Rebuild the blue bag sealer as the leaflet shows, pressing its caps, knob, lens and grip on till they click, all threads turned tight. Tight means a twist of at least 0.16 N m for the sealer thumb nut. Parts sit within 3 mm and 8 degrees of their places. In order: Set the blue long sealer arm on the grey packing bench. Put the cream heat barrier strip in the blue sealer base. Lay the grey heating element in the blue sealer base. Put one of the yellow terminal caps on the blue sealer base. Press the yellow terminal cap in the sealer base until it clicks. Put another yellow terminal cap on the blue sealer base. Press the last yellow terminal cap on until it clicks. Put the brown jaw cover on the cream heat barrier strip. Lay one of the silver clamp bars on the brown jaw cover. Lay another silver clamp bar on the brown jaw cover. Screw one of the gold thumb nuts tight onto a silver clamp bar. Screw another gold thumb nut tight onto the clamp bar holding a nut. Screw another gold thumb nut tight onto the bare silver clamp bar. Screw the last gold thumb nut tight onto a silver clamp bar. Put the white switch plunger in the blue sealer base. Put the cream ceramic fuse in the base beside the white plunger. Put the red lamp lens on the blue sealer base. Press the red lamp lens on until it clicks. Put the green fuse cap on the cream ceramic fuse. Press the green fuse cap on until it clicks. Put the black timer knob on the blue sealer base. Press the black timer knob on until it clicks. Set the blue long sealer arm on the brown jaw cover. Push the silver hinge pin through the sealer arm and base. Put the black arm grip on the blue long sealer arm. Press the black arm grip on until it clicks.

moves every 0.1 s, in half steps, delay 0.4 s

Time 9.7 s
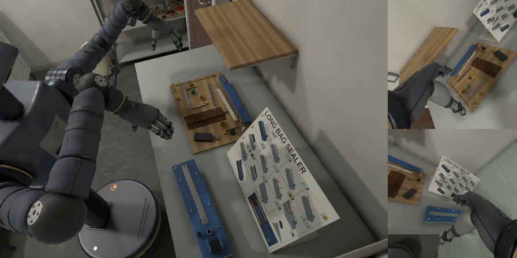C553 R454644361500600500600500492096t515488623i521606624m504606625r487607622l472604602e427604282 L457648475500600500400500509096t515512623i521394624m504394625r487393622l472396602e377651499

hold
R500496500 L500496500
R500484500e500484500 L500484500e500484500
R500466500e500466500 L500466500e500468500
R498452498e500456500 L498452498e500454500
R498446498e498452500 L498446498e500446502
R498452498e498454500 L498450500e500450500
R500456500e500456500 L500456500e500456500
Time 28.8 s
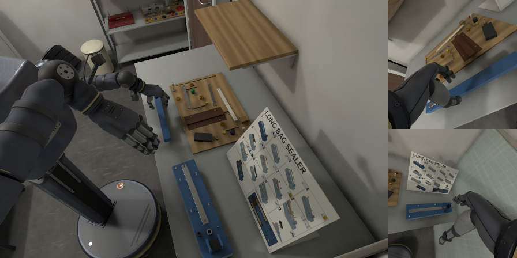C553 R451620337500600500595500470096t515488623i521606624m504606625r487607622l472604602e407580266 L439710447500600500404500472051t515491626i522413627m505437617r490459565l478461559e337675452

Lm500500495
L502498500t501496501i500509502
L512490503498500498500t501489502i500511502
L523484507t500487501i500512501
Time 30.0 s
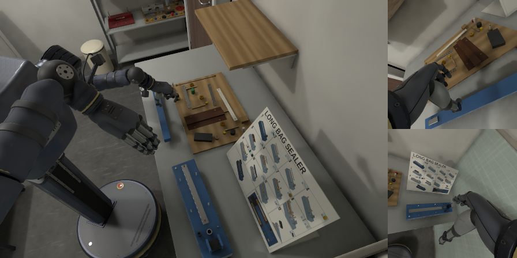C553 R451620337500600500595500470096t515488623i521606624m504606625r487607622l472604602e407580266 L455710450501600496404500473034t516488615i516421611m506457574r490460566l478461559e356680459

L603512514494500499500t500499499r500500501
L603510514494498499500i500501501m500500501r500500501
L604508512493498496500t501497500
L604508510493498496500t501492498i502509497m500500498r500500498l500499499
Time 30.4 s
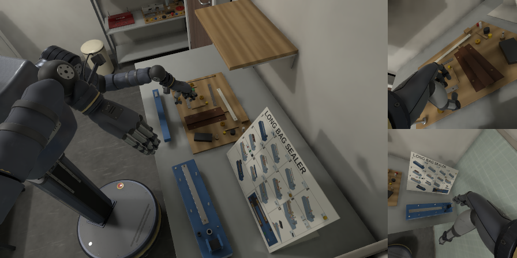C553 R451620337500600500595500470096t515488623i521606624m504606625r487607622l472604602e407580266 L477715454500599490403498474020t517477607i517429607m506457573r490460566l479461559e377682461

L603508508495498495500t500498500i500501500m501500500r500500499l500499500
L597508506495498495500m500500501
L583512505495498495500m500500501r500500501l500500501
L567516504497498495500
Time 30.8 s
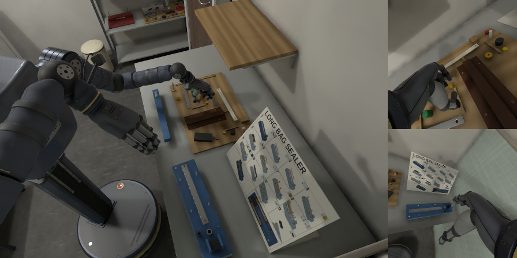C553 R451620337500600500595500470096t515488623i521606624m504606625r487607622l472604602e407580266 L499717457501599484404497473017t517476606i517431607m506456574r490460566l479461559e398680459

L543522499499498496500t500501500i500499500
L521524496501498496500
L507516497
hold
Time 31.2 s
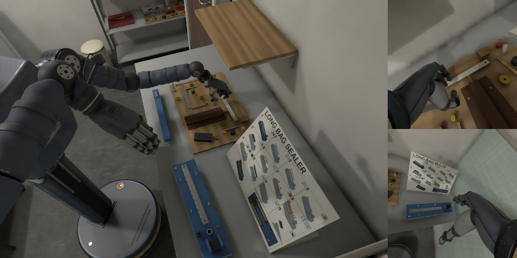C553 R451620337500600500595500470096t515488623i521606624m504606625r487607622l472604602e407580266 L519719458504598480404498472016t517475606i517432607m506456574r490460566l479460559e415675454

hold
hold
hold
L500510500
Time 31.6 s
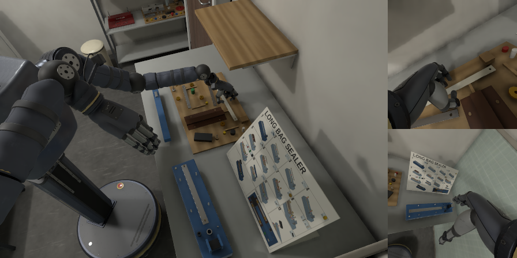C553 R451620337500600500595500470096t515488623i521606624m504606625r487607622l472604602e407580266 L524723458506598480404500471017t517475606i517431607m506456574r490460566l479461560e418675451

L500520500
L500522500
L500518500
hold
hold
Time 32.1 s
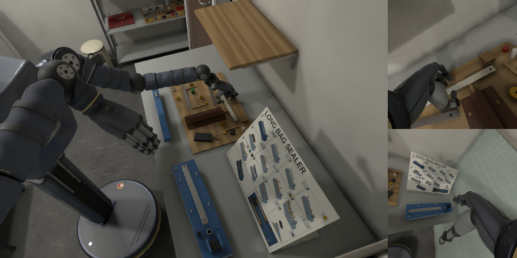C553 R451620337500600500595500470096t515488623i521606624m504606625r487607622l472604602e407580266 L524724458506598481404500471017t517475606i517431607m506456574r490460566l479461560e418675451

hold
L500500500t501495500i501505500
hold
Li500505500
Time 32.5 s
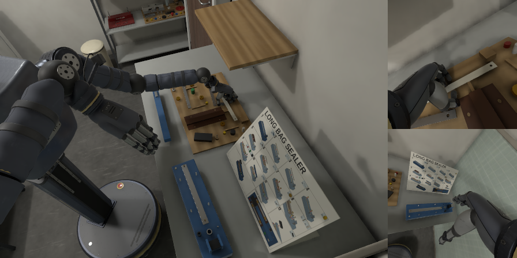C553 R451620337500600500595500470096t515488623i521606624m504606625r487607622l472604602e407580266 L524727458506598480404500471017t517475606i517431607m506456574r490460566l479461560e418676450

Li500505500
Lt500499500i500505500
Lt500498500i501505500
Lt500497500i501505500
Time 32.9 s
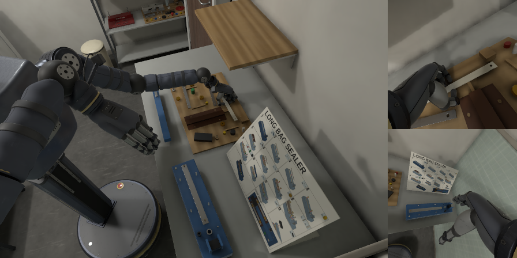C553 R451620337500600500595500470096t515488623i521606624m504606625r487607622l472604602e407580266 L524727458506598481404500471010t518471606i518436607m506456574r490460566l479461560e418676450

Lt500499500i500501500
Lt500497498i500504498m500500499r500500499l500500499
Lt500492496i501508495m500500497r500500497l500500497
Lt501490495i502510494l501500497
Lm500500497r500500497
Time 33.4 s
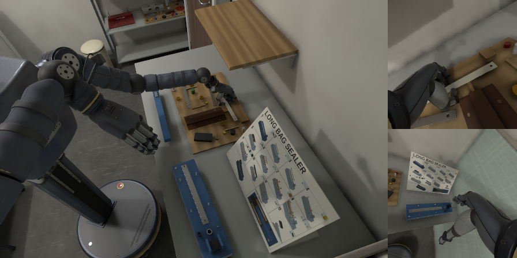C553 R451620337500600500595500470096t515488623i521606624m504606625r487607622l472604602e407580266 L524727458506598481404500471006t518469607i518440608m506456574r490460566l479461560e418676450

Lm500500497r500500497l501499498
Lm500500497r500500497l500500498
Lm500500497r500500497l500500498
Lm500500497r500500497l500500498
hold
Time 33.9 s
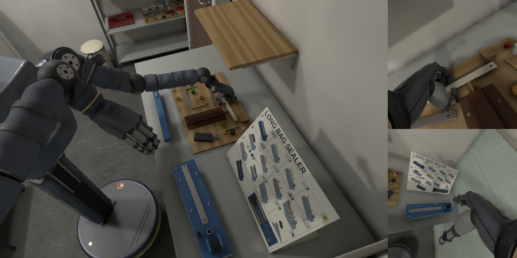C553 R451620337500600500595500470096t515488623i521606624m504606625r487607622l472604602e407580266 L524727458506598481404500471005t518469607i518440608m506456571r490460563l479460557e418676450

L500500500m500500497r500499498l500499498
L500498500
L500496500
L500492500m500499498r499499499l500499499
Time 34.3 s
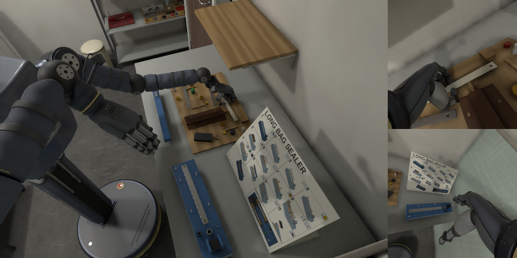C553 R451620337500600500595500470096t515488623i521606624m504606625r487607622l472604602e407580266 L524727458506598481404500471005t518468607i518440608m506456567r490460559l479460554e418676450

L500488500
L500486500
L500484500r500499499l500500499
L500482500
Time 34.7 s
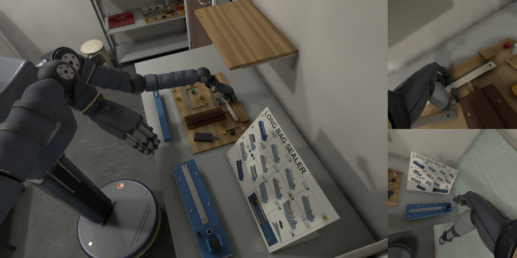C553 R451620337500600500595500470096t515488623i521606624m504606625r487607622l472604602e407580266 L524726458506598480404500471006t518469607i518440608m506456564r490459557l478459552e418675450

L498478500
L498474498
L495472487
L489466467500500502500
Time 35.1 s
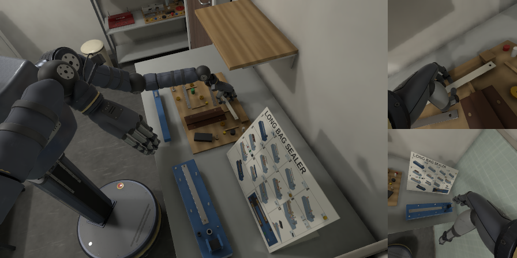C553 R451620337500600500595500470096t515488623i521606624m504606625r487607622l472604602e407580266 L524724458506598481404500471006t518469607i518440608m506455563r490458556l478458551e418675451

L481468445
L473474425
L467480407
L464484400
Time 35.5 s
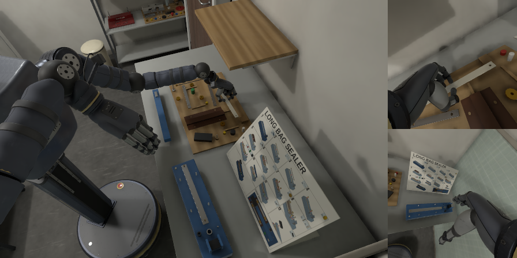C553 R451620337500600500595500470096t515488623i521606624m504606625r487607622l472604602e407580266 L523718456506598481404500471006t518469607i518440608m506455563r490458556l478458551e417675452

L463486396500500502500
L463488396
L465488396
L465490398500500500500
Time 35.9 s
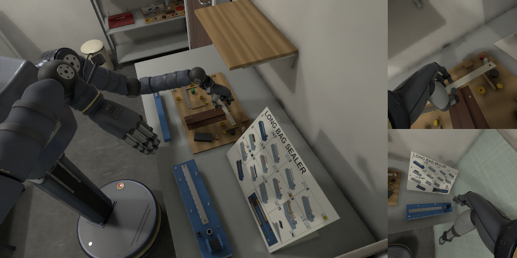C553 R451620337500600500595500470096t515488623i521606624m504606625r487607622l472604602e407580266 L516712437505598481404500471006t518469607i518440608m506455563r490458556l478458551e411681448

L465490398
L465490396
L465490396502500500500
L465490396
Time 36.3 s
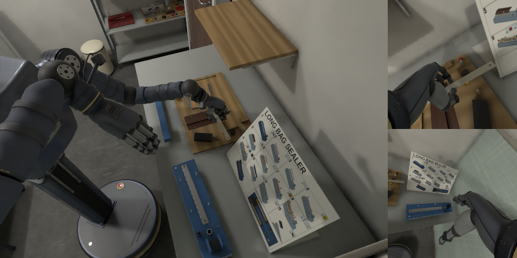C553 R451620337500600500595500470096t515488623i521606624m504606625r487607622l472604602e407580266 L508710415505598481404499471006t518469607i518440608m506455563r490458556l478458551e408687439

L465488396e503512447
L467488397500498502500e506508444
L467488397e512502453
L467488397e520496465
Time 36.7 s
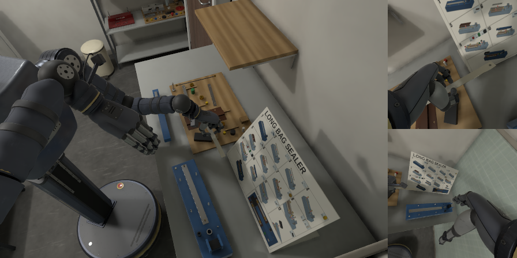C553 R451620337500600500595500470096t515488623i521606624m504606625r487607622l472604602e407580266 L501708393505598482405500470006t518469607i518440608m506455563r490458556l478458551e407691428

L467488397500500500500e532488476
L467488397e543480479
L467490399500498500500e552474478
L467492399e552474468
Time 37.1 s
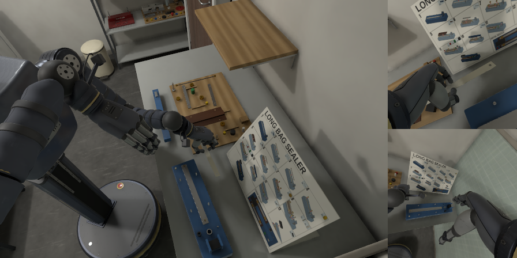C553 R451620337500600500595500470096t515488623i521606624m504606625r487607622l472604602e407580266 L493705370505598482405499469006t518469607i518440608m506455563r490458556l478458551e410691418

L471496408e534482454
L476502423502500500500e512490445
L482508443e498496454
L487514465e494500472
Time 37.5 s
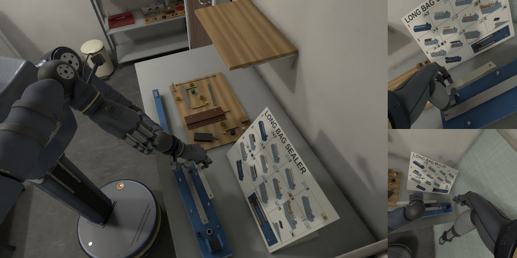C553 R451620337500600500595500470096t515488623i521606624m504606625r487607622l472604602e407580266 L486703348506598482405500468006t518469607i518440608m506455563r490458556l478458551e419686413

L494516482498500500500e494504489
hold
Lt499490494r500499500
hold
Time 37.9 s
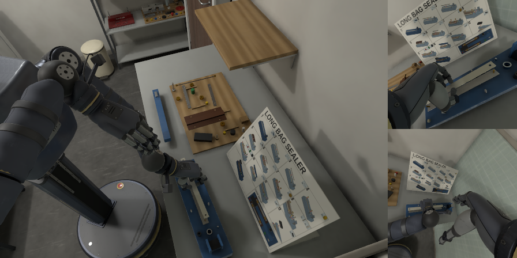C553 R450620337500600500595500470096t515488623i521606624m504606625r487607622l472604602e407580266 L482705336506598484405500468006t518469607i518440608m506455563r490458556l478458551e420685403

hold
hold
L500510500
L500518502500500502500
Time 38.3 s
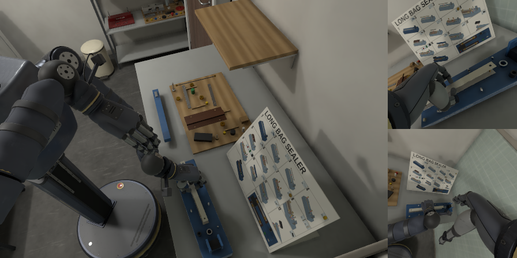C553 R451620337500600500595500470096t515488623i521606624m504606625r487607622l472604602e407580266 L482706335506598483405500468006t518469607i518440608m506455563r490457556l478458551e420686403

L500518502
L500510500
L500508500
L502506500
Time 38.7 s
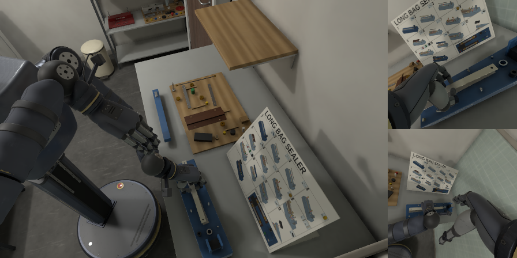C553 R451620337500600500595500470096t515488623i521606624m504606625r487607622l472604602e407580266 L482708335505598483405500468006t517468607i518440608m506455563r490457556l478458551e419686403

hold
L500506502
hold
L498506502
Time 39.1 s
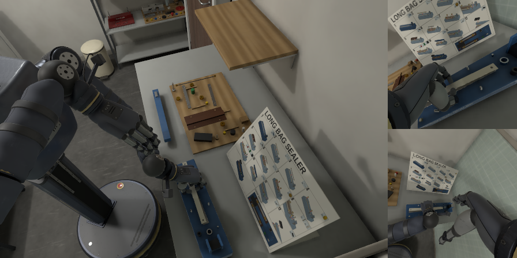C553 R450620337500600500595500470096t515488623i521606624m504606625r487607622l472604602e407580266 L482709335505598482405499468006t517468607i518440608m506455563r490457556l478458551e419686404

hold
L498508500
L500508500
L500508498
L500510500
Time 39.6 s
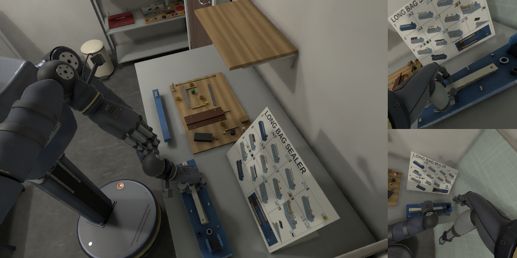C553 R450620337500600500595500470096t515488623i521606624m504606625r487607622l472604602e407580266 L482709335506598482405500468006t517468607i518440608m506455563r490457556l478458551e419687404

hold
L500514502
L500516502
hold
hold
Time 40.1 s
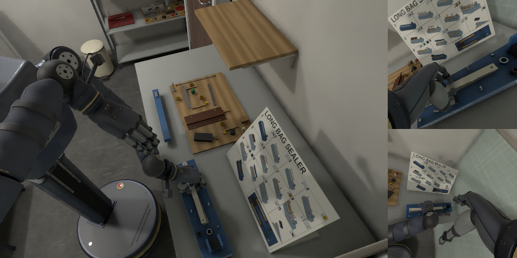C553 R450620337500600500595500470096t515488623i521606624m504606625r487607622l472604602e407580266 L482710335506598482405500468006t517468606i518439608m506455563r490457556l478458551e419686404

hold
L502510502
L502506502
L500502502
L500496502
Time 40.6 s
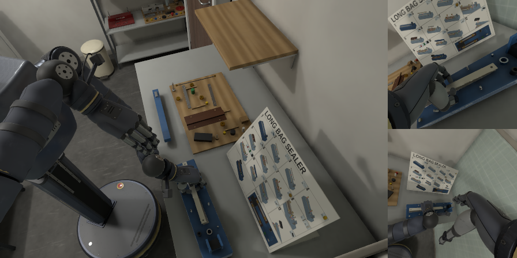C553 R450620337500600500595500470096t515488623i521606624m504606625r487607622l472604602e407580266 L482710335506598482405500468006t517468606i518439607m506455563r490457556l478458551e418687404

hold
L500496500
hold
hold
hold
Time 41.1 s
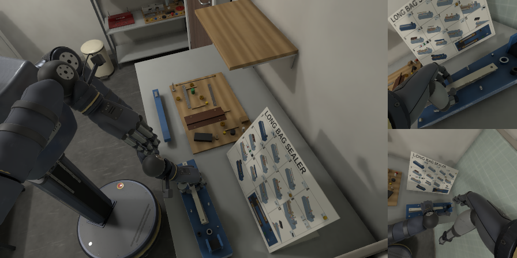C553 R451620337500600500595500470096t515488623i521606624m504606625r487607622l472604602e407580266 L482709335505598483405499468006t517468606i518439608m506455563r490457556l478458551e419687404

L500500498500498500500
L500498498500496500500t502491494
L500498500498494502500
L502498500498494502500
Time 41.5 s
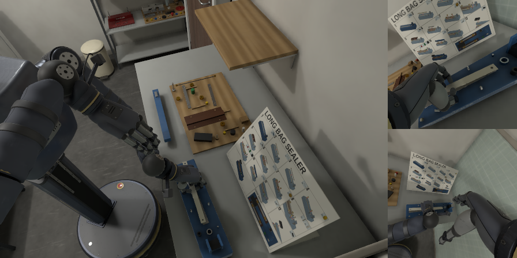C553 R451620337500600500595500470096t515488623i521606624m504606625r487607622l472604602e407580266 L482709335505598483405499468006t517468606i518439608m506455563r490457556l478458551e419686403

L500498500498494502500
hold
L500498500500498500500
hold
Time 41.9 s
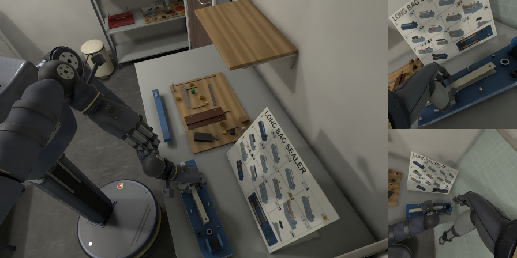C553 R451620337500600500595500470096t515488623i521606624m504606625r487607622l472604602e407580266 L482709335505598482407498464006t518468606i518439608m506455563r490457556l478458551e419686402

hold
hold
L500500500
hold
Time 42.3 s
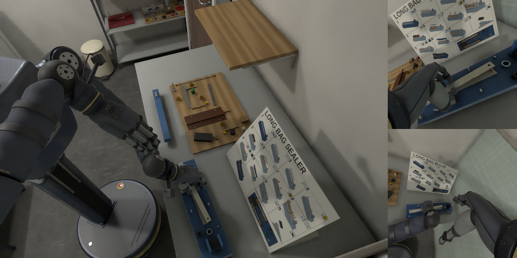C553 R451620337500600500595500470096t515488623i521606624m504606625r487607622l472604602e407580266 L482709335505598481407498463006t519468606i518439608m506455563r490457556l478458551e418686402

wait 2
L500500500498504500500
L500500502498506500500t499491495
L500500502497508497500
L500500502497510497500
L498502502496508499500
L500502502498506500500
L500500502498504500500
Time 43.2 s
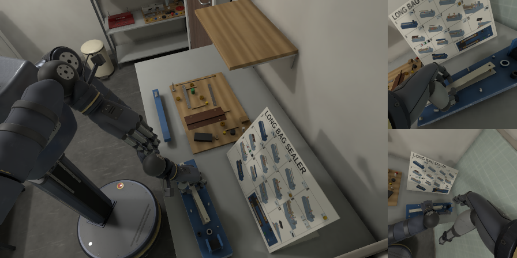C553 R451620337500600500595500470096t515488623i521606624m504606625r487607622l472604602e407580266 L482709335505598480406498465006t518468606i518439608m506455563r490457556l478458551e418687403

L500500500
hold
hold
hold
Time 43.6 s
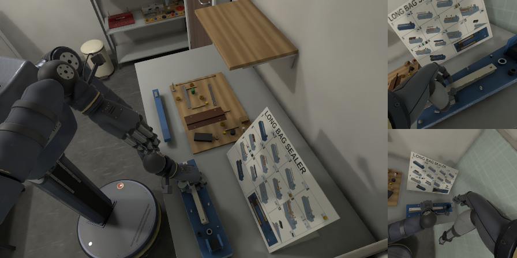C553 R451620337500600500595500470096t515488623i521606624m504606625r487607622l472604602e407580266 L482709335505597478404498471006t517468606i518439608m506455563r490457556l478458551e418687406

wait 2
L500498500500498500500
L500498500500494500500
L498498498500492498500
L498500498502492498500
hold
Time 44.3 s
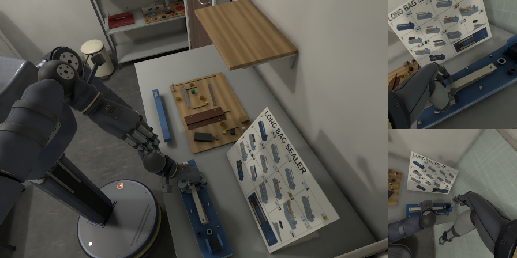C553 R451620337500600500595500470096t515488623i521606624m504606625r487607622l472604602e407580266 L482709335505597477404498471006t517468606i518439608m506455563r490457556l478458551e418687406

L500498500500498500500
hold
hold
L500500500
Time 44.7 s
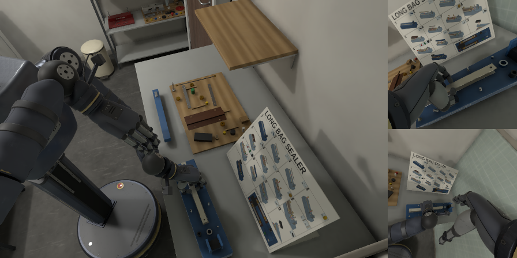C553 R451620337500600500595500470096t515488623i521606624m504606625r487607622l472604602e407580266 L482709334506597479406499466006t517468606i518439608m506455563r490457556l478458551e417687404

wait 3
L500500502500498502500
L500504502
L500506500
L500506500
L502506500
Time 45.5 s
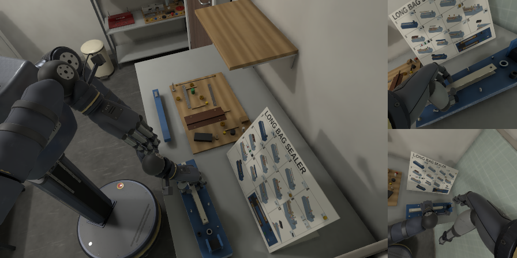C553 R451620337500600500595500470096t515488623i521606624m504606625r487607622l472604602e407580266 L482709335507597478406499466006t517468606i518439608m506455563r490457556l478458551e417687404

hold
L500502502
L498502502
hold
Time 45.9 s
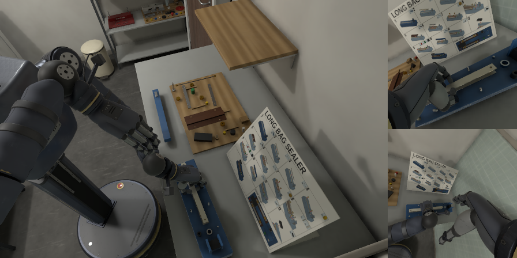C553 R451620337500600500595500470096t515488623i521606624m504606625r487607622l472604602e407580266 L482710335506597478406498465006t517468606i518439608m506455563r490457556l478458551e417687404

L498500498
L498500498
L500500498
Le507496504
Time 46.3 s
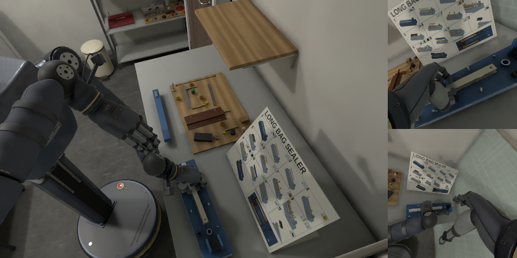C553 R451620337500600500595500470096t515488623i521606624m504606625r487607622l472604602e407580266 L482711335506597478406498465006t517468606i518439608m506455563r490457556l478458551e417688404

L500502500
L500504502
L500506502
L500506500
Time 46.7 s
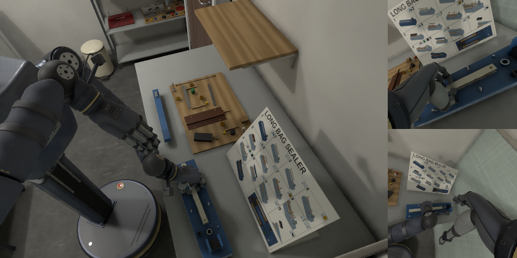C553 R451620337500600500595500470096t515488623i521606624m504606625r487607622l472604602e407580266 L482711334506597478406498465006t517468606i518439608m506455563r490457556l478458551e417687404

hold
hold
Li503512493
hold
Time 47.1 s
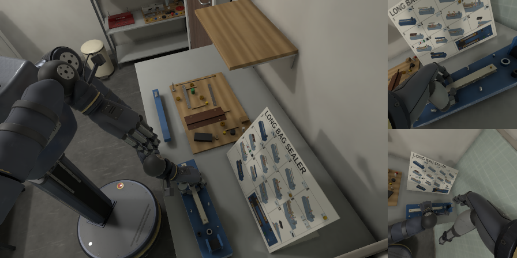C553 R451620337500600500595500470096t515488623i521606624m504606625r487607622l472604602e407580266 L482712335506597478406498465006t517468606i518439608m506455563r490457556l478458551e417687404

hold
L500502500
L500506500
L500506500
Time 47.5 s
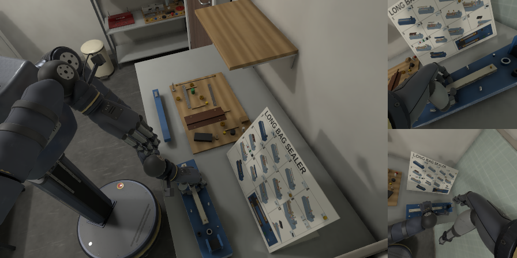C553 R451620337500600500595500470096t515488623i521606624m504606625r487607622l472604602e407580266 L482712335506597478406498465006t518468606i520440608m506455563r490457556l478458551e417687404

L500504500
L500502500
hold
hold
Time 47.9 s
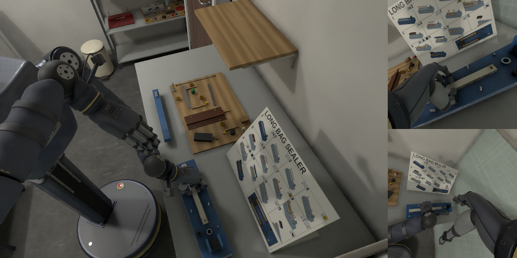C553 R451620337500600500595500470096t515488623i521606624m504606625r487607622l472604602e407580266 L482713335506597478406498465005t518468607i521440608m506455563r490457556l478458551e417687404

Lt502491495i500511494
Lt501493497i500509496
L500498500t501498499i500503499
L500496500t500501500i501499500
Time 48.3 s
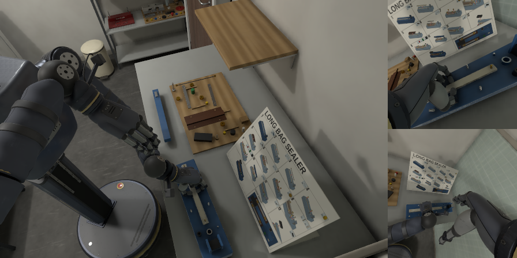C553 R451620337500600500595500470096t515488623i521606624m504606625r487607622l472604602e407580266 L482713335506597478406498465005t517468607i521440608m506455563r490457556l478458551e417688405

Lt500502500i501497500
L500494500t499504501i500496500
L500486502t499505500i498494500m500501504r500501502l500501503
L499476506t500503499m500501506r500502506
